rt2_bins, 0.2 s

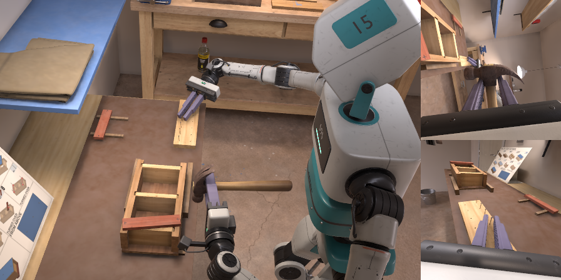R 547 -420 889, 46 82 -34, 87 -49 -1, 15. L 432 102 1087, 18 -98 0, 0 0 100, 33. Base. Camera 440 934 1974, 0 -75 -66, -100 -5 6

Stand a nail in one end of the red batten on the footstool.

0 128 128 128 128 128 128 225 128 128 128 128 128 128 253 128 128 128
